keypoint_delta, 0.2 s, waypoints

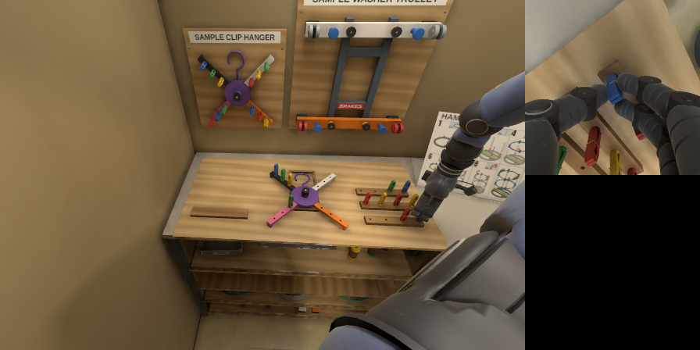R 537 652 534, 0 100 -1, -65 -1 -76, 6, tips 0 -15 177, 15 14 179, -15 13 178. Base. Head -32 41. Camera 1546, 0 67 74, 100 1 0

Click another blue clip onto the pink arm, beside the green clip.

R500498500497499497503499504t500500499i500499499m500494499 B500500500
